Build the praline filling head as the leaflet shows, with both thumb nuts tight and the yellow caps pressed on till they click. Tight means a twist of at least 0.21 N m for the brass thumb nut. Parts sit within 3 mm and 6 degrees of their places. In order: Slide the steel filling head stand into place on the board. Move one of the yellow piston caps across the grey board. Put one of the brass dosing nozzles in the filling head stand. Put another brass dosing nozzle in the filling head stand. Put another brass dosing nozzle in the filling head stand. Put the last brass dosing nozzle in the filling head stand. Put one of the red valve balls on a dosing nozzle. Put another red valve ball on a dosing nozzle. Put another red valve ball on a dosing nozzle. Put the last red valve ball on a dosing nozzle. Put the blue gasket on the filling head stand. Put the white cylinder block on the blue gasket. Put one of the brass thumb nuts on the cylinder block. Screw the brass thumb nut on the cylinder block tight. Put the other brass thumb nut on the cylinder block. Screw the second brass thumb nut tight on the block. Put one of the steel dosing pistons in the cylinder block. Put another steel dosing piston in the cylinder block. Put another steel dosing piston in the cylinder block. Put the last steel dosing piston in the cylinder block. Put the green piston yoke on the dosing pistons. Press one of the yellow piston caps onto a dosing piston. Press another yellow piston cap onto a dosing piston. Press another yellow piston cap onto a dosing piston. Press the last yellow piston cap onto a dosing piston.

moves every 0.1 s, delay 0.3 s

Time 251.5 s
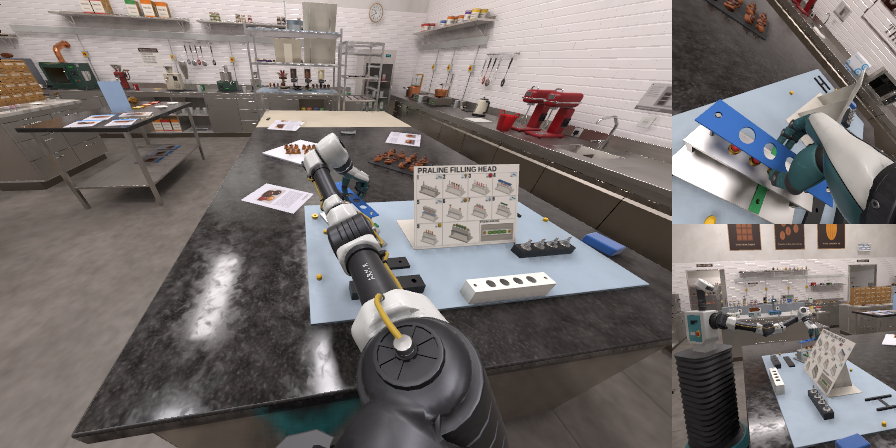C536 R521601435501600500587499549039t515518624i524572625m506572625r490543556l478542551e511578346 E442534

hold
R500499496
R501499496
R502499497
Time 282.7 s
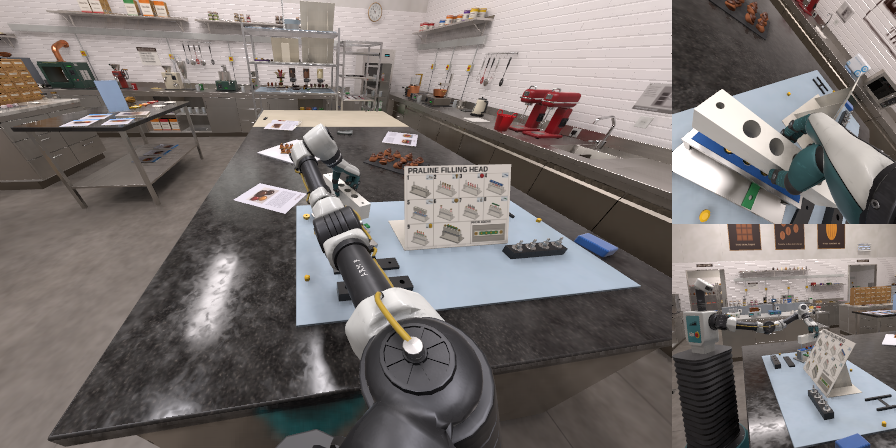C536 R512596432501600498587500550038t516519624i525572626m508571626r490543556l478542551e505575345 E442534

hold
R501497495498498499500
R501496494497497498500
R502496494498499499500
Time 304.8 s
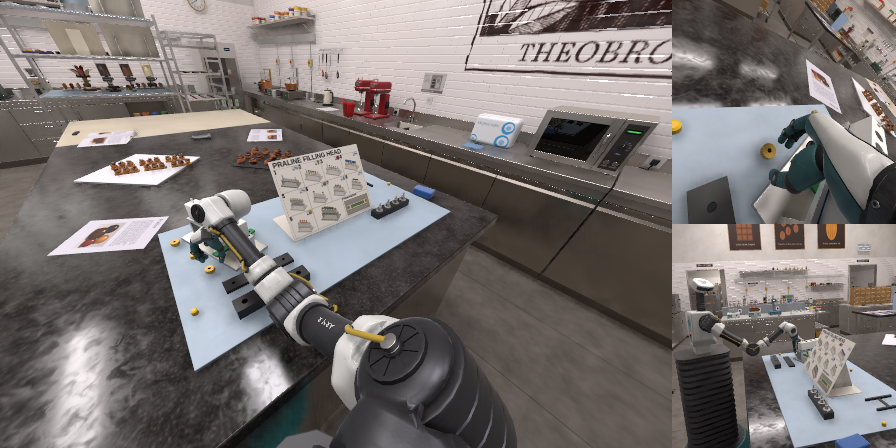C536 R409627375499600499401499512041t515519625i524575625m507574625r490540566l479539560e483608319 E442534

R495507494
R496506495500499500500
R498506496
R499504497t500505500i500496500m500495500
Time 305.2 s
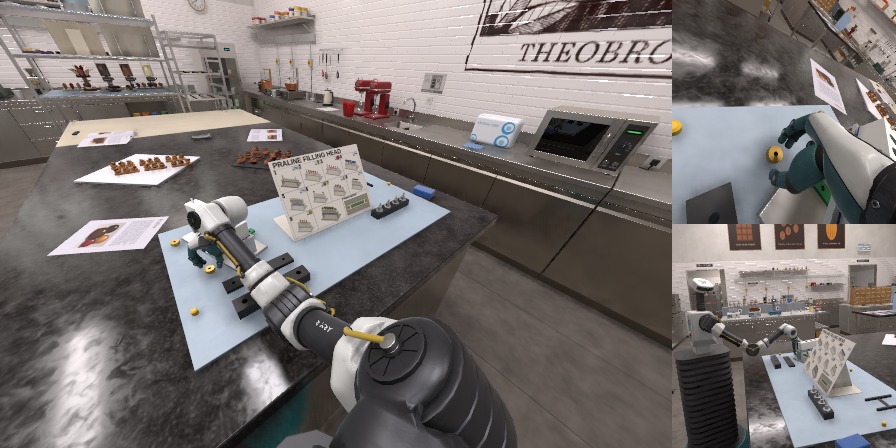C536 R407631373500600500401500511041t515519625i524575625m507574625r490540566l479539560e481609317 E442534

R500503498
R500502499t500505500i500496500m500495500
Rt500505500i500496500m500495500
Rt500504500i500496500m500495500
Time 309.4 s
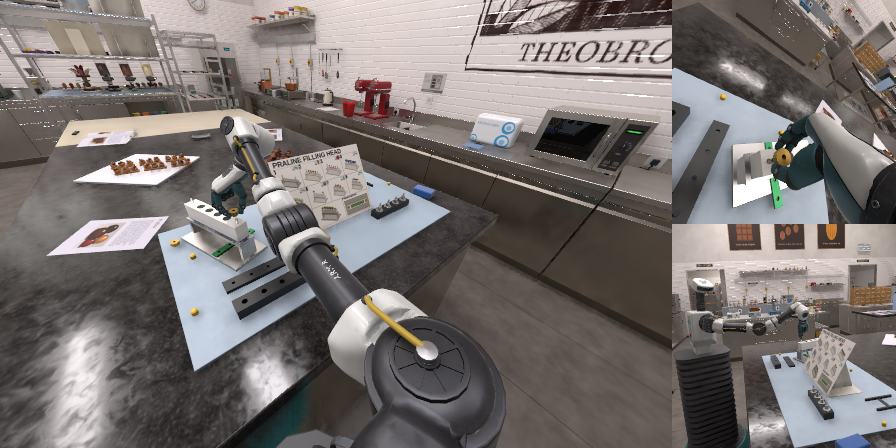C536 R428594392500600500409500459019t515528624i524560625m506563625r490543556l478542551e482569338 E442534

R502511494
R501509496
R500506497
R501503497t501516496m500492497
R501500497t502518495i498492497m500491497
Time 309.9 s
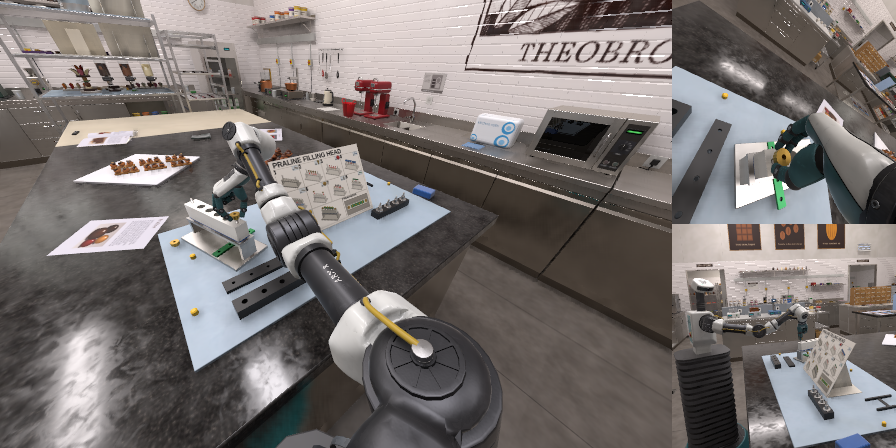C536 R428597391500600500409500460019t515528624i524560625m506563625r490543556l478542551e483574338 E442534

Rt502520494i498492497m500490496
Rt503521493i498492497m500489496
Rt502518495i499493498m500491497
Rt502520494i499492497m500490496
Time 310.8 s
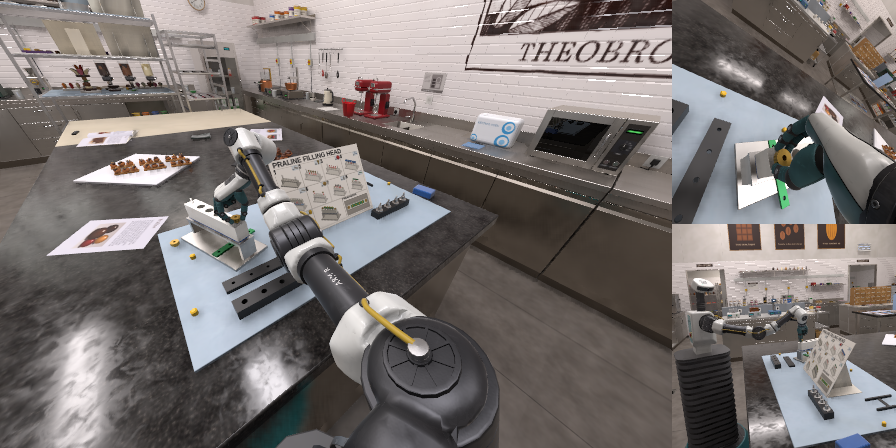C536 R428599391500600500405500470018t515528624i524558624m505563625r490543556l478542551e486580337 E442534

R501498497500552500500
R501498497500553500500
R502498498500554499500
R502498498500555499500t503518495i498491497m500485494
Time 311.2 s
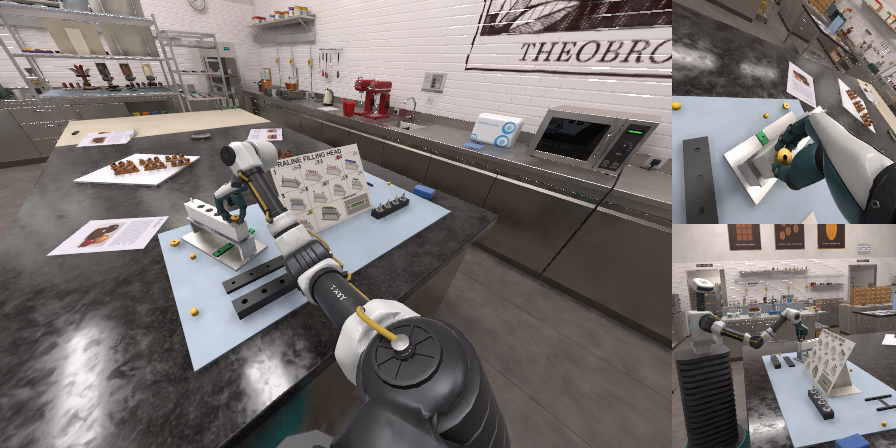C536 R428599391500600500404500529018t515530624i524559625m505565625r490543556l478542551e491595333 E442534

R502498497500556499500
R503498497500555499500
R503498497500555499500
R504498496500555498500t501515495i497488496
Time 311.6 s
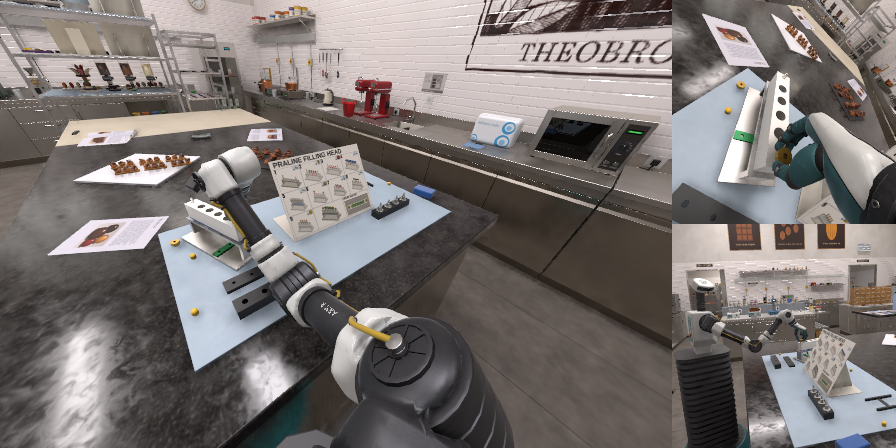C536 R428599391499600500441500581017t515531624i524561625m505567626r490543556l478542551e485600326 E442534

R503498496500555498500
R503498495499553498500
R504498495500545499500t498514495i497486495
R504498494500527499500
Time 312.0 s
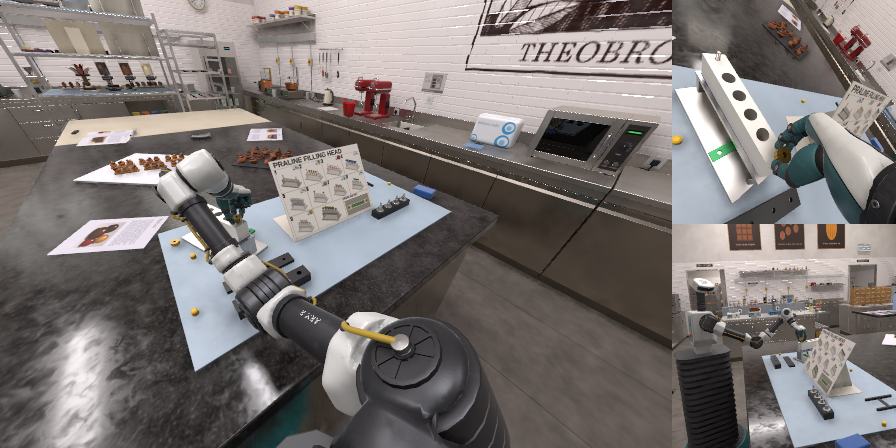C536 R428599392499600500512500599018t518532624i525563626m505566626r490543556l478542551e472597317 E442534

Rt496515495i497485495
hold
Rt494516495
Rt495513496i497488496m500488496
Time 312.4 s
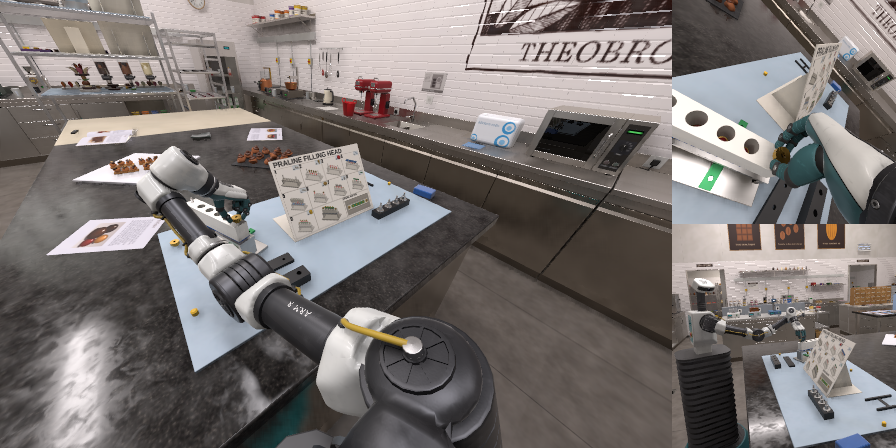C536 R428599392499600501558500581018t520531624i525562626m505565625r490543556l478542551e463585316 E442534

R503498493499499499500t498506498i499495498m500495498
R503498493499497499500t500499500i500501500m500501500
R502498494499482499500t500497500i500502500m500502500
R502499496499463499500t499495500i499503499m500504499
R501499498499450499500t500496500i499500499
R501499499500446499500i499498499m500502500
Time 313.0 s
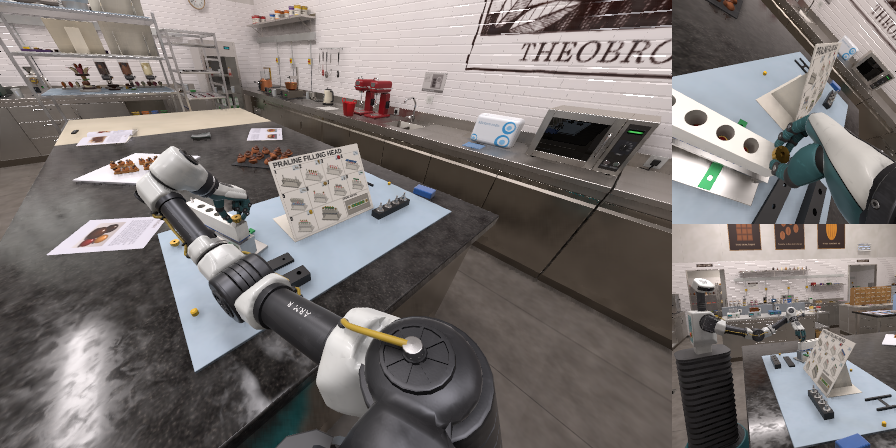C536 R428599391500600501556500583022t520530624i526567626m505567626r490543556l478542551e464587316 E442534

R499499499500445500500m500500501
R500498498500445500500i499497499m500499500
R500497498500445500500i499497500
R501497498500445501500m500498499
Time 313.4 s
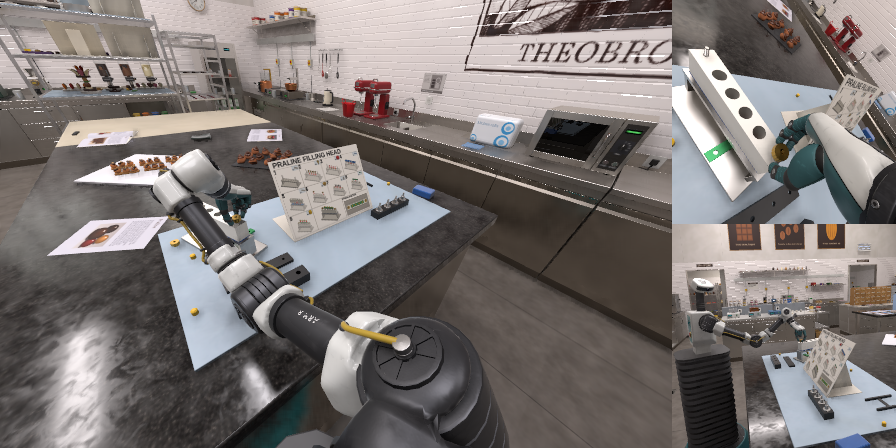C536 R428599391500600500492500600029t520526624i526570626m505570625r490543556l478542551e474599319 E442534

R501498498500445501500i499498500
R501497498500444501500i500499500m500498500
R500497498500444501500i500501500m500497500
R500497499500445501500
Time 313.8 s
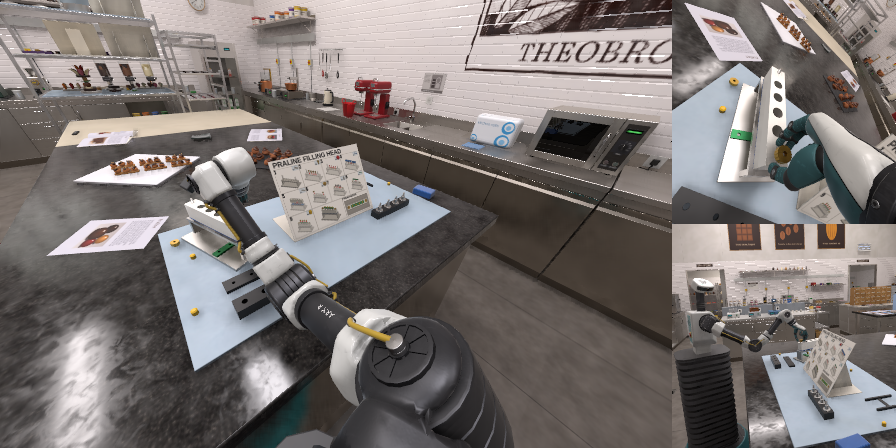C536 R428599391501600500426501567028t520526624i525567626m505570625r490543556l478542551e487599329 E442534

R500497499500452501500
R501497499500461501500
R501497498500468500500t498499500i500502500m500501500r500498503l500498504
R501497498500472500500t495503501i499494500m501495500r500497510l501497509
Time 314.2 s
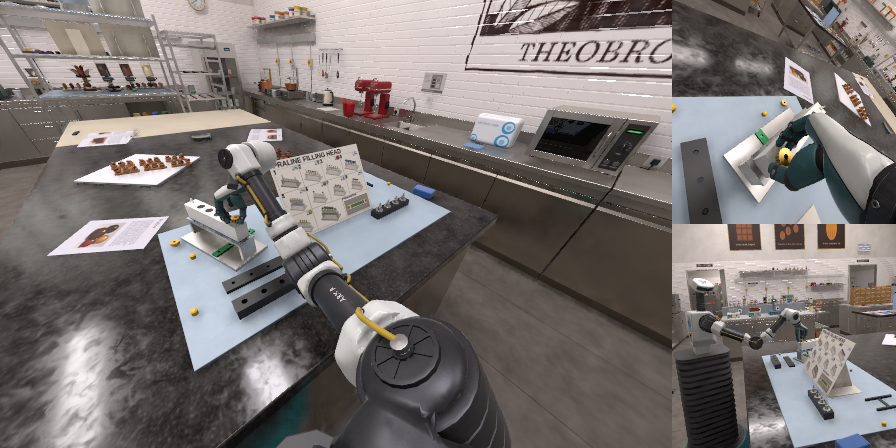C536 R428599391501600500400501498027t520526624i525568626m505568625r490543556l478542551e488587336 E442534

R501497498500481500500
R501498497500490500500t497504500i499493500m501495500
R501499498500498500500t498499499i500493499m500500499
R501499498500505500500i500494499
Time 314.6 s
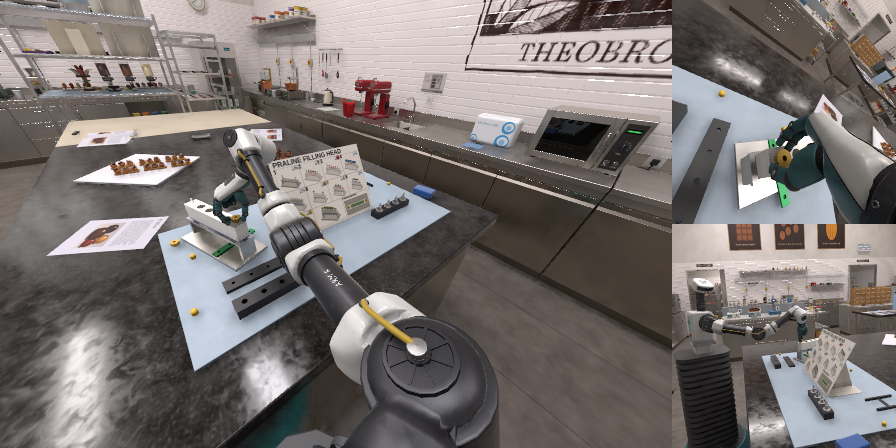C536 R428599391500600500408500460026t518526624i525568626m506567625r490541560l478540555e483575337 E442534

R501499499500516500500i500494500
R501498499501525500500t499507499i499499500m500497500
R501498498500530500500t501515497i499496498m500493498r500500498l500501498
R501499498500536500500t502521494i498492496m500489496r500500497l501500497
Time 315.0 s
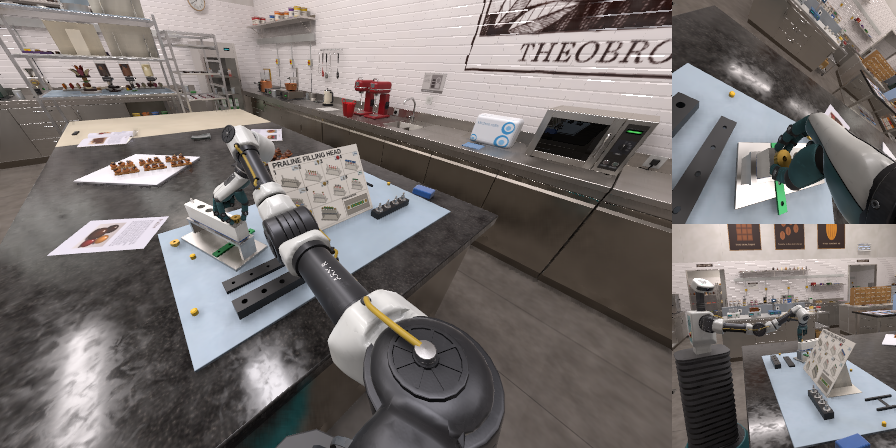C536 R428599391500600500410500456022t516525624i524558625m506565625r490540566l479539560e483575337 E442534

R501499499500545500500t502520494i498490496m499488495r500500497l501500497
R501498499500552500500t501517495i498491496r500500497l501500497
R501498499500555500500t502518494r500500497
R502498499500556500500m500487494r500500497l500500498
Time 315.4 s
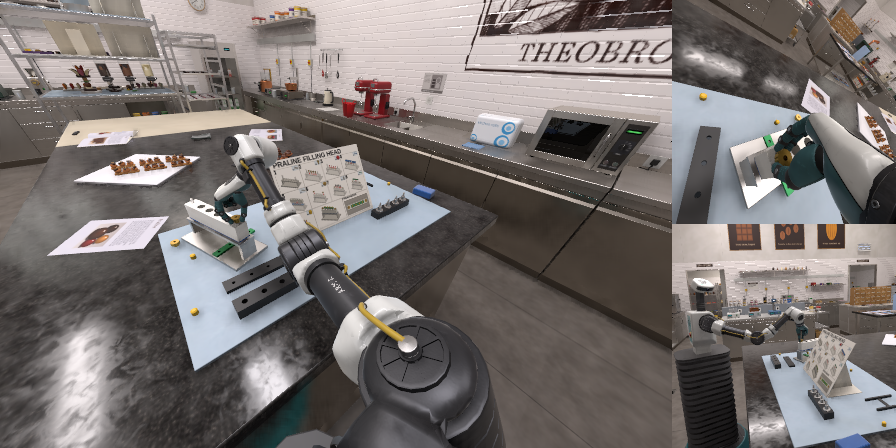C536 R428599391500600500400500500017t515529624i524558625m507565626r490540563l479539557e490591335 E442534

R503498498501556499500t502517495r500501497l500500498
R503498498500556499500i498490496m500485494l500501498
R504498498500556499500
R504498497500555499500t501515496i497488496r500501498l500501498
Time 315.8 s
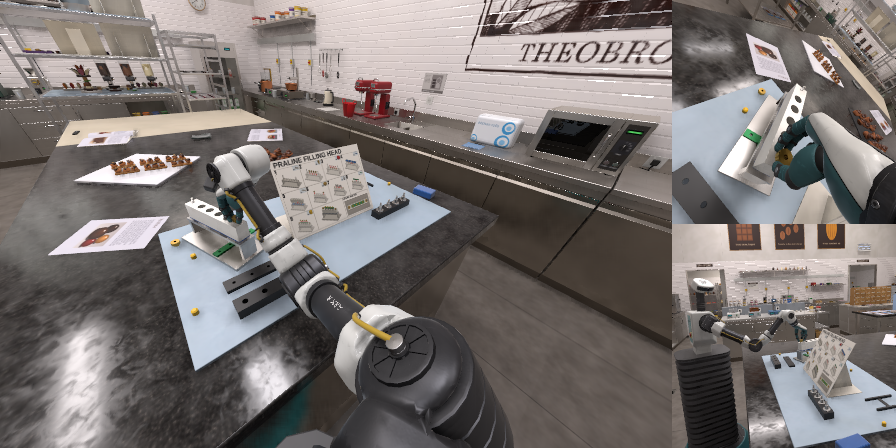C536 R428599391499600500427500568017t515531623i524559625m506567626r490540560l479539554e485600326 E442534

R504498496500555498500
R504498496499555498500
R505498495499553498500t500514495i496486495r499501499l500501499
R505498494499544498500
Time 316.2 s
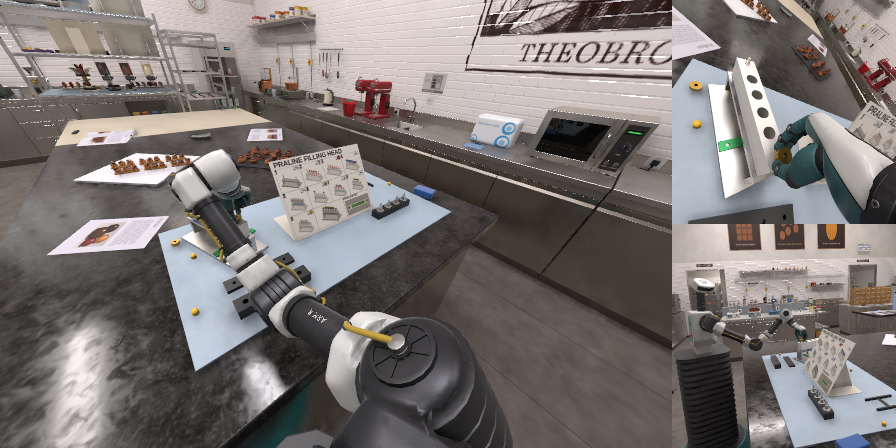C536 R428599392498600500494499600017t517532624i525561626m507567626r490541557l479541552e472597317 E442534

R504498493499526498500
R504498493499510498500t498517494i497488496m499488496r500501499
hold
hold
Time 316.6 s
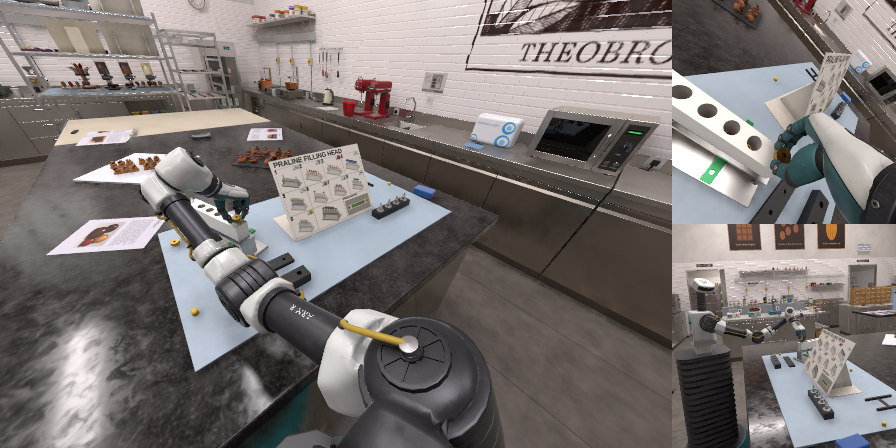C536 R428599392499600501556500583017t520531624i525561626m507566626r490542556l478542551e464585316 E442534

R503498493499498499500t496515495i498489496m499490496
R503498493499494499500t498506498i499495498m500496498
R503498493498478499500t500499500i499500500m500501500
R503498494498460499500t499497500i499502500m500502500
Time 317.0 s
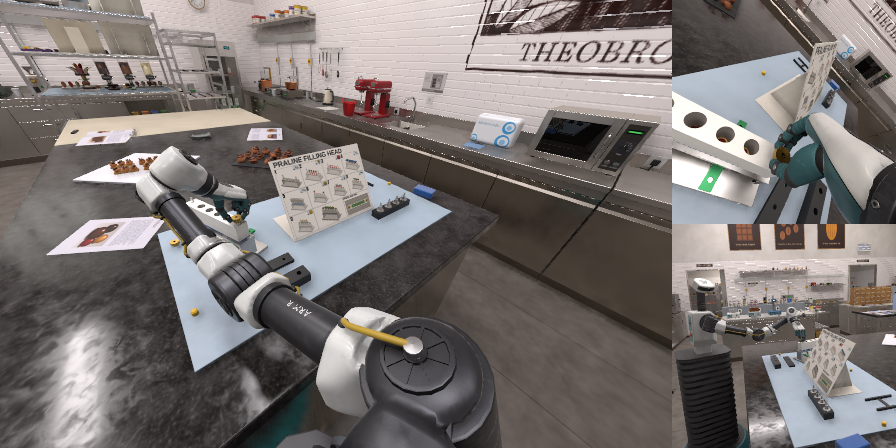C536 R428599392499600502559499581017t521532624i525562626m507566626r490543556l478542551e463585315 E442534

R502499495499449499500t498494501i499502500m500504500
R501500497500445499500t497493500i499504498r500498504l500499503
R499500498500444499500t496496500i498501498m500503499r500499503
R499499499500444500500t496498500i498499498m499500499r500498506l501498506
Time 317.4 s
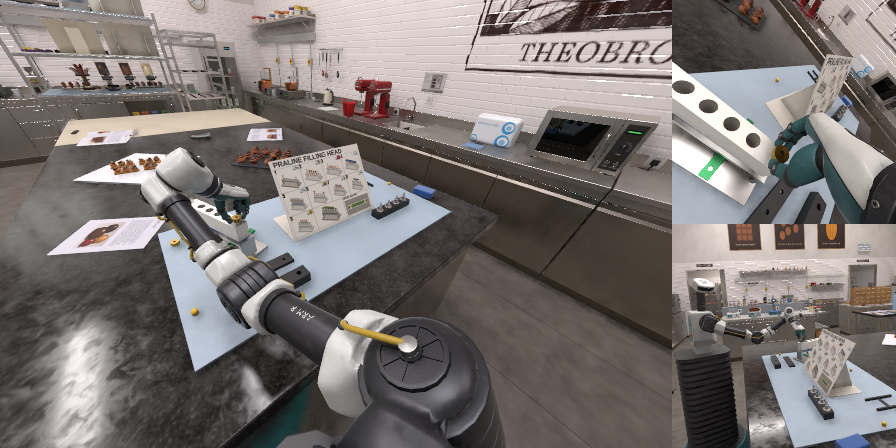C536 R429599391500600500535500594023t522530624i526568627m507568626r490543556l478542551e467592316 E442534

R499498498500443500500t497500501i498498499r500500504l500499504
R500498498500444500500r500500503l500500503
R500497498500443500500t498500500i500499500m500499500r500500502l500500502
R500498498499443500500i501499501r500500502
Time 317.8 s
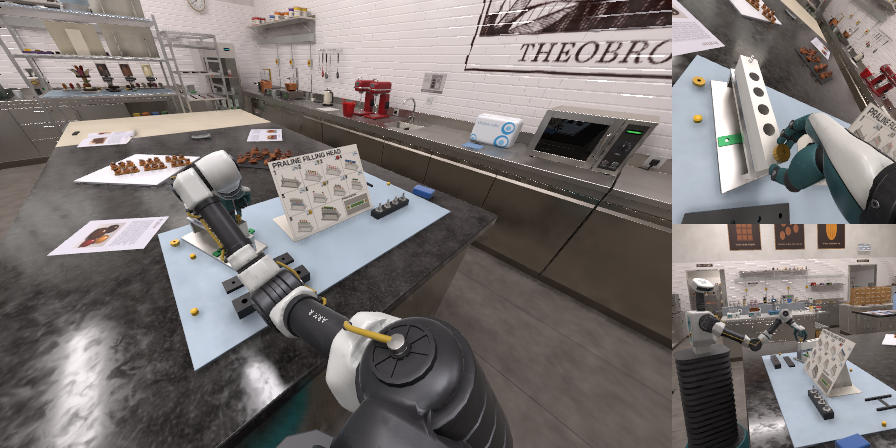C536 R428599392500600501454500589032t517524624i524571625m506571625r490541561l478540556e482601324 E442534

R500497498499444500500r500500502
R500497498500445501500m500499500r500500502l501500501
R500497498500453501500m500499500
R500497498500462501500r500499501
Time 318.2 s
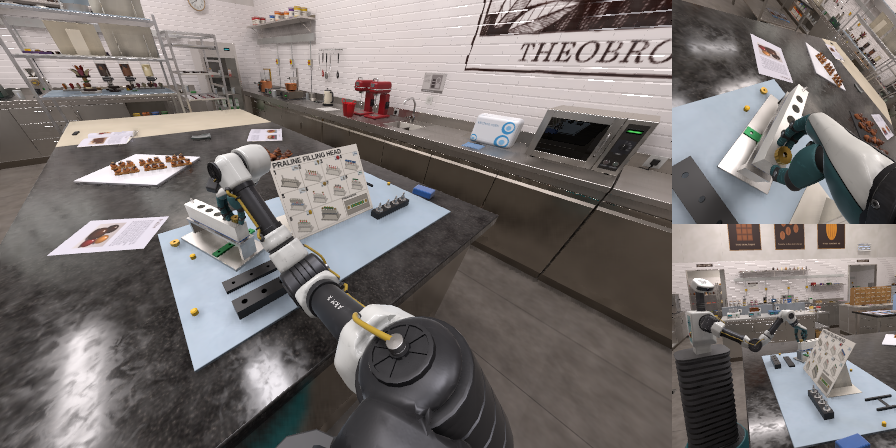C536 R428599391501600500405501532031t515524624i524570625m506571625r490541564l478540558e490593334 E442534

R500497498500468501500
R500497498500473501500t500505500i500494500m500495500
R501498497500482500500
Rt500502500i500494500m500495500
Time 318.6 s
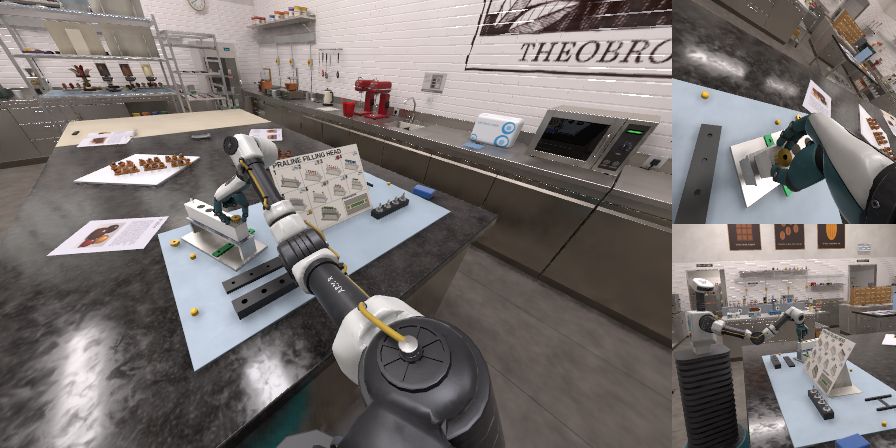C536 R428599391500600500404500472030t515524624i524569626m506570625r490540566l479540559e485579337 E442534

R500498497500500500500t500499500i500494500m500495500
R500499498500507500500i500494500m501500500
R501499498500517500500i500494500m500501500
R502499498500526500500i500493500
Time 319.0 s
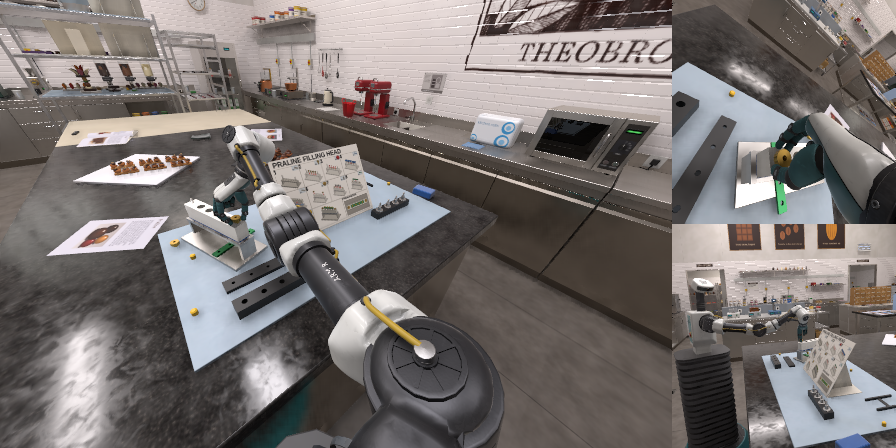C536 R428599391500600500412500452023t515526625i524563626m506565626r490540566l479540559e482571337 E442534

R502498498500531500500t501509498i499496498m500495498
R501498499500539500500t501516496i498493496m500491497r500500497l500500498
R501498499500547500500t502522493i497491495m499488495
R501498499500553500500i497490496m499487495r500500497l501500497
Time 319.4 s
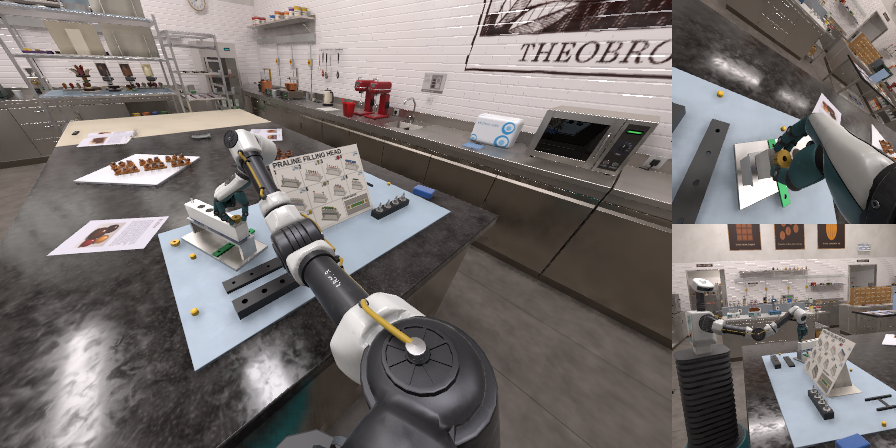C536 R428599391500600500403500476021t515525625i525557627m506566626r490540566l479540559e488584337 E442534

R502498499501555500500t502518495r500500497
R502498499501556500500l501501498
R503498499500556499500i498489496m499485494r500500497l500500498
R504498500500556499500t500514495l500500498
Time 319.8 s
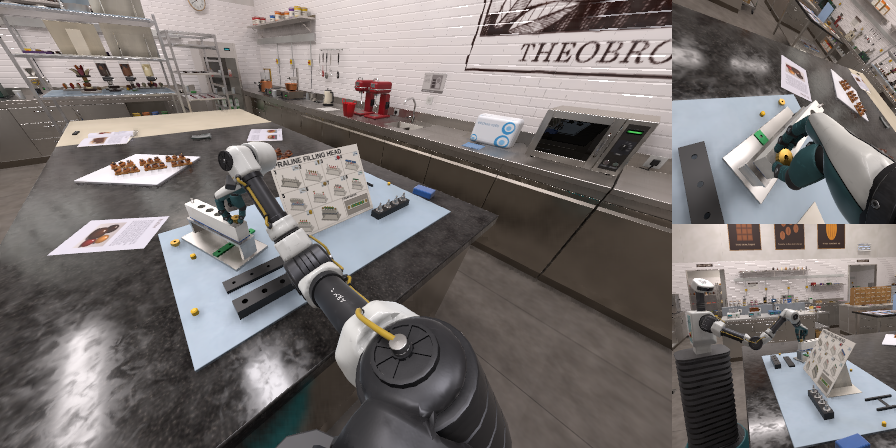C536 R428599391500600499408500539016t515530623i523557625m506566626r490540563l479540556e490598331 E442534

R506498499500556498500m499483493r500501497l500500498
R506498498500556498500
R507498497499556498500t498512496r500501498l500501498
R507498496499556498500
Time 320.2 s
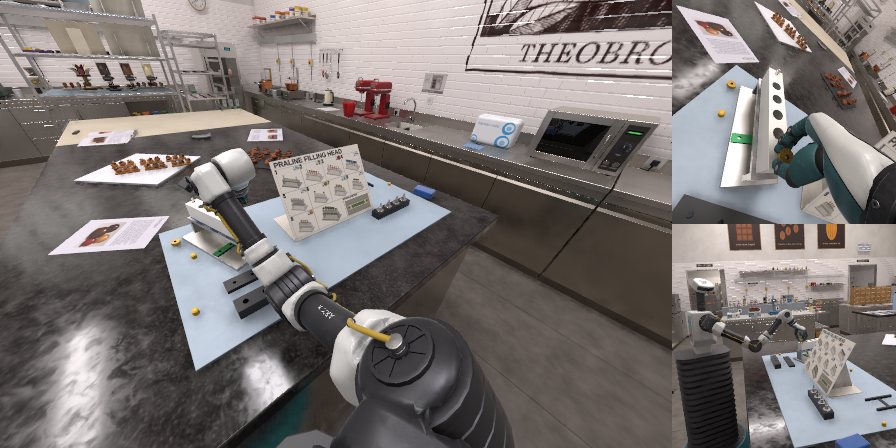C536 R428599391498600500461499592013t517533623i523557625m506567626r490540559l479540554e478600321 E442534

R507498495499553498500t499514495i498490496m499485495r500501499
R507497493500542498500
R507497492500523498500
Rr499501499l500501499
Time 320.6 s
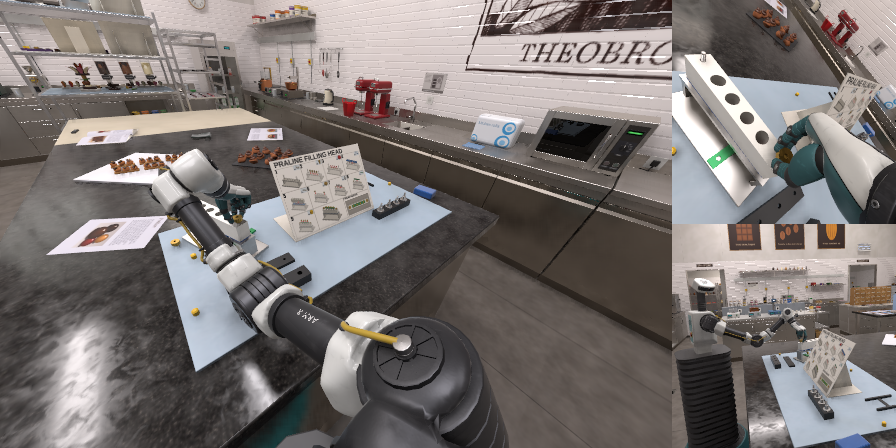C536 R428599392498600500525500597014t519533623i524558626m507567626r490541557l478541552e469593316 E442534

hold
hold
R504498492498499499500t497507498i498494498m499493498
R504498492498494499500t499500500i500499500m500499500l500499500
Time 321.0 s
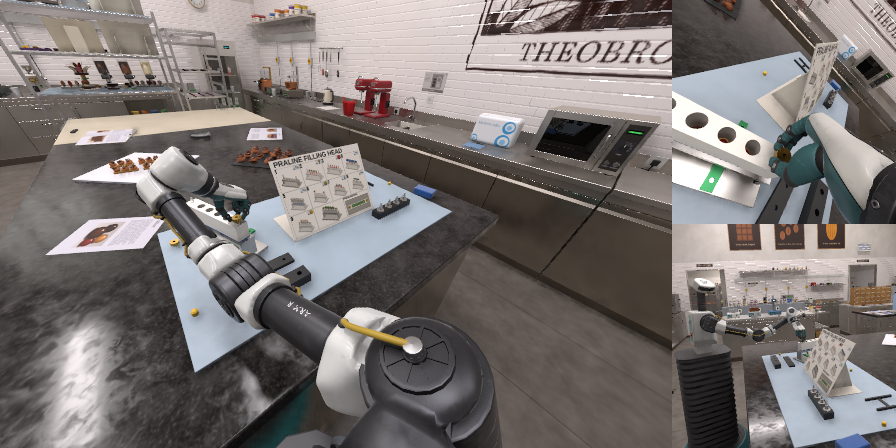C536 R429599392499600502559499581014t524534623i525559626m507566626r490542556l478542551e464585315 E442534

R504498492499479499500t499497500i500502500m500502500r501500501
R503498494499462499500t498495500i499502499m500504499
R502499496499451499500t496493501i499507499m500505499r500499502l501500501
R501499498500447499500t494493501i498503498m500503499l501499503
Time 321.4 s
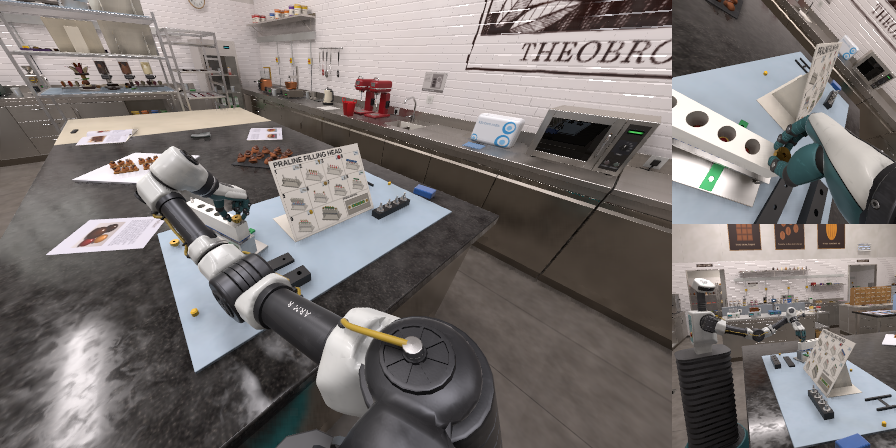C536 R429599391499600501554500584017t526533623i527563627m507567627r490542556l478541551e465588315 E442534

R499499499500444499500t494496501i497501497m500499499r500499506l501498506
R499499499500444499500t495498501i496499498r500499504
R500498499500444500500i497498499
R500498498500444500500t498500500i500498501m500498500r500500502l500500502
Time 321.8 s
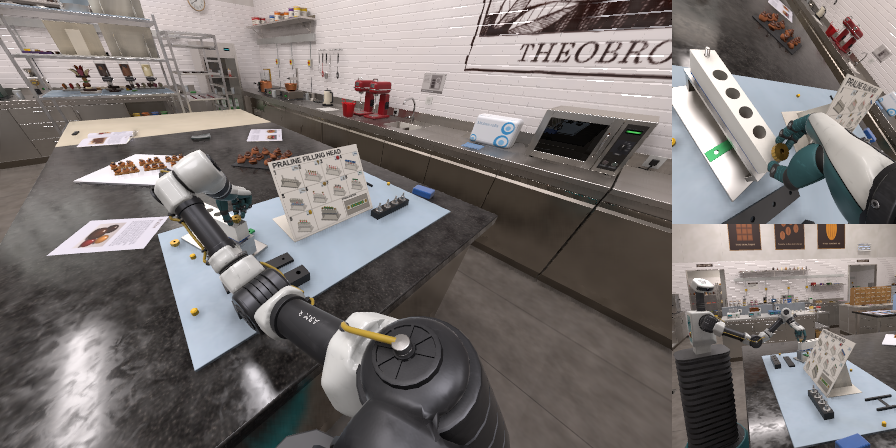C536 R428599391500600500492500600031t520525624i526572626m507572626r490541558l478540553e474599320 E442534

R500497498500443500500r500500502
R500497497500444500500m500497500r500500502l500500502
R500497498499445501500r500500502
R500498498499445501500m499498500r500500502
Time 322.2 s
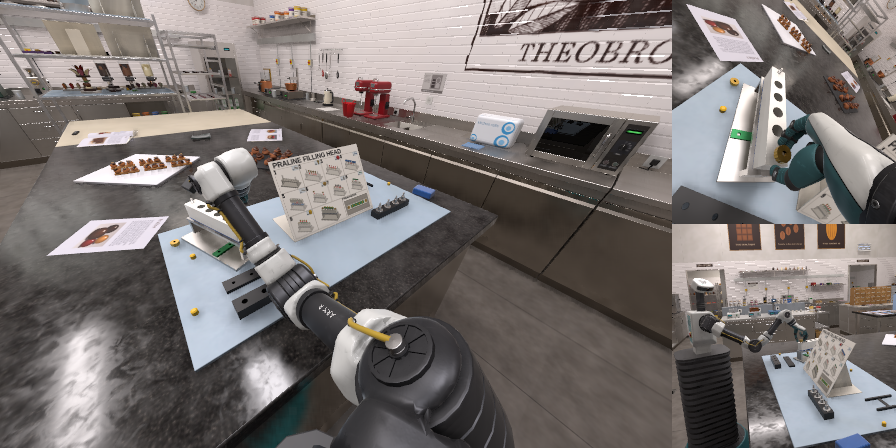C536 R428600391501600500425501566031t516524625i523570625m507571625r490540563l479539557e487599329 E442534

R500497498500452501500
R500497498500461501500
R500497498500468501500m500501500
R501497498500473501500t500504500i500495500m501494500
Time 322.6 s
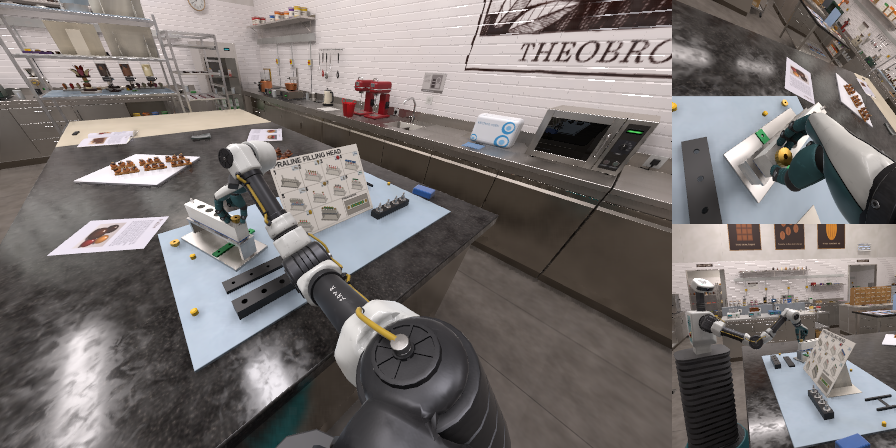C536 R428600391501600500400501497029t515525624i524569625m506568626r490540565l478539559e488586336 E442534

R501498498500482500500m501494500
R501498497500491500500t499500500i500495500m500494500
R501498497500499500500t499499500i500495500m500499499
R501498498500506500500i500495500
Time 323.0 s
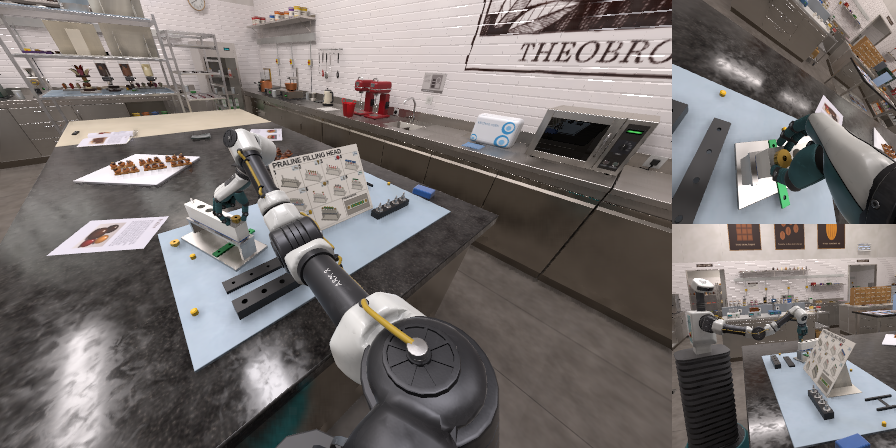C536 R428599391500600500410500456025t516526624i524567625m506566626r490540566l478539559e482572337 E442534

R501499499500516500500i500495500
R501498498501525500500i500495500
R501498497500531500500t500502500i500499500
R501498498500538500500t501510498i499496499m500496499r500500499
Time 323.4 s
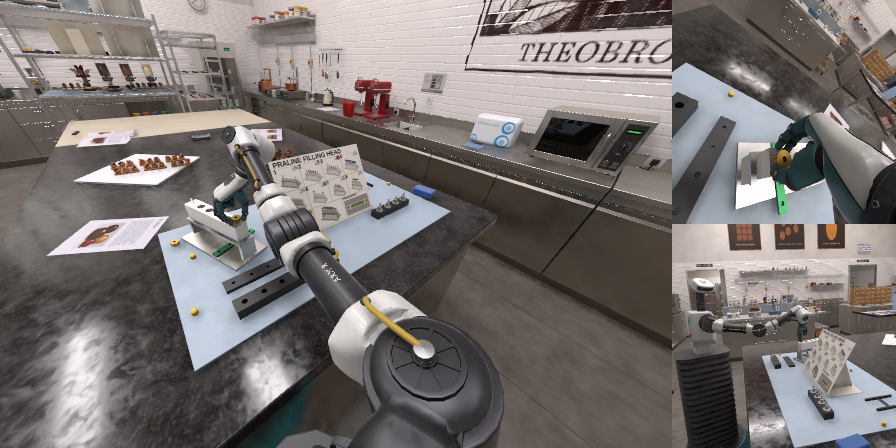C536 R428599391500600500411500455023t515524625i524561625m506565626r490540566l478539559e482573337 E442534

R501499499500546500500t501518495i498493497m499492497r500500497l501501498
R501499499500552500500t502521493i498490496m499488495
R501499499500554500500t501518494m499487495r500500497l501501497
R502498500500556500500i498490496m499485494r500500497
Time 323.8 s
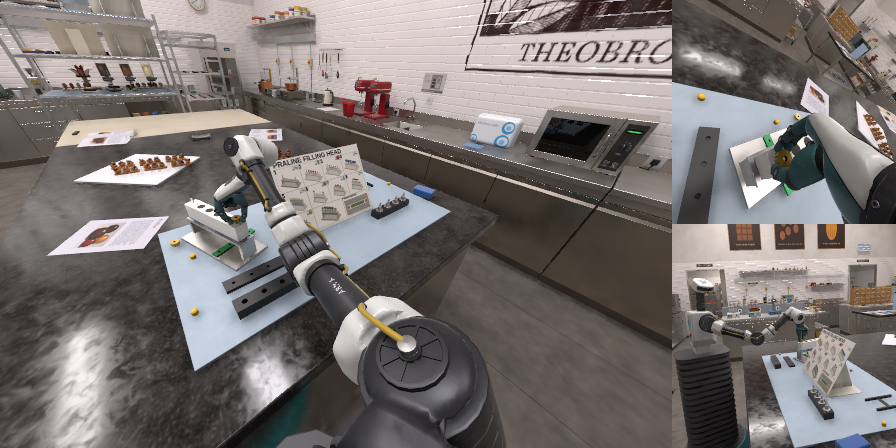C536 R428599391500600500400500502018t516528624i524558626m507566626r490540565l478539559e490592335 E442534

R503498500500556500500t500516495i498491497m499484494r500500497l500500498
R504498499500555499500r500500497l500500498
R505498498500556498500t499515495l500500498
R505499498500557498500i498490496r500501497l500501498
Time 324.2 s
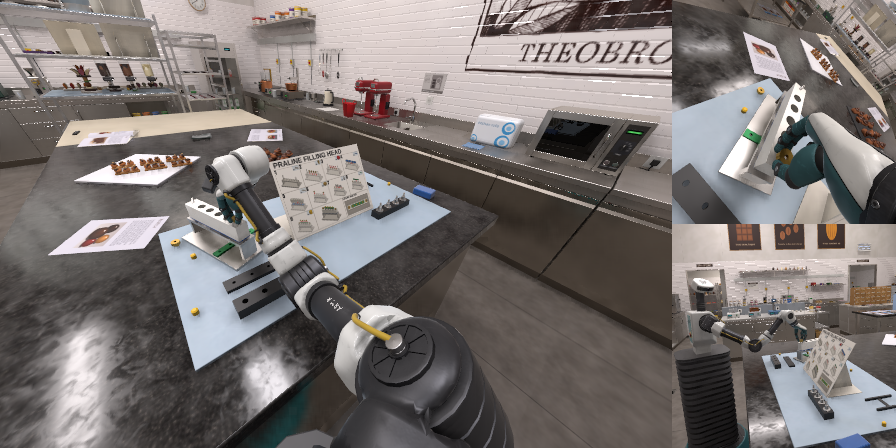C536 R428599391499600500428499569014t516532623i524556625m506567626r490541561l479540556e485601326 E442534

R506499497499556498500
R506498496499555498500t498514496m499482493l500501498
R506498495499553498500t497513496r499501499
R506498494499542498500t498516494i497490496m499486494r499501499
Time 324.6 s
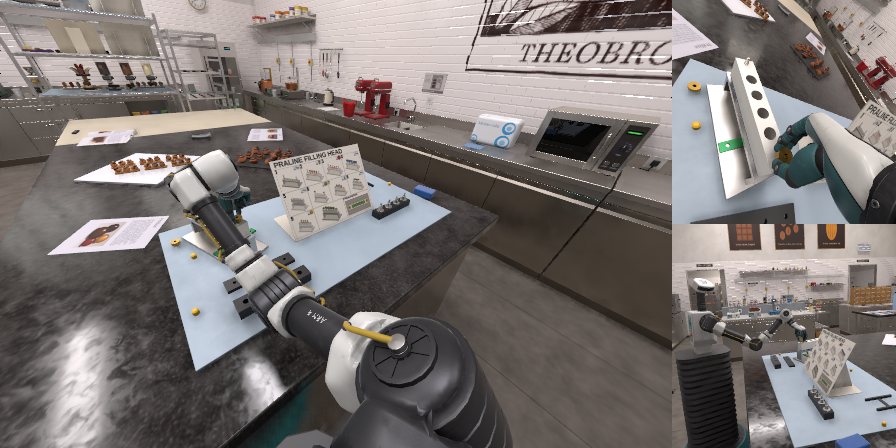C536 R428599392498600500487499599015t517533623i524558625m506567626r490541559l479540553e475599319 E442534

R506498493499524498500
R505498492499509498500
R505498492
hold
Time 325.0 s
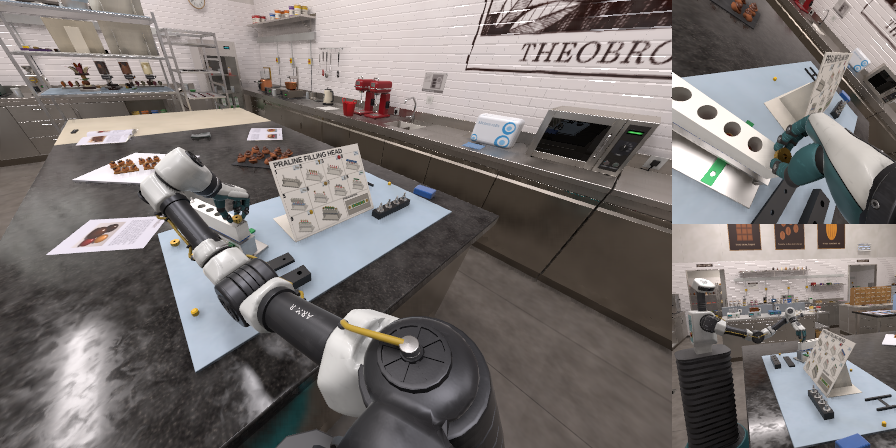C536 R428599392498600501556500583015t521533623i525559626m506566626r490542557l478541551e464585315 E442534

Rt495513496i497490497m500490497r500501499
R504498492498499499500t498505499i499496499m500496499
R504498492498495499500t500499500i500501500m500501500r500499500
R504499493498480499500t499497500i500502499m500503499r500499500
